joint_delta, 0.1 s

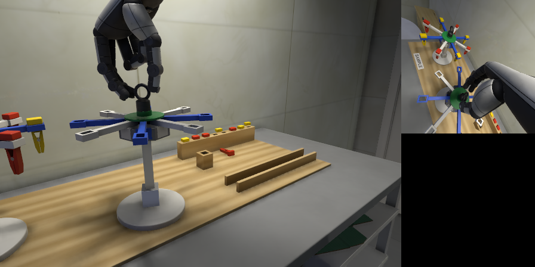R joints -31 17 85 -8 63 -41, 564 360 281, -13 -17 -98, 62 76 -21, 40, tips 21 36 176, 34 97 178, 9 97 178, -14 57 94, -30 56 85. Torso joints 461. Base. Camera 64 407 329, 91 -31 -29, -33 -94 -2

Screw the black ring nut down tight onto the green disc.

R521533457562577256501t500500500i500500500m500500500r500500500l500500500 B500500500
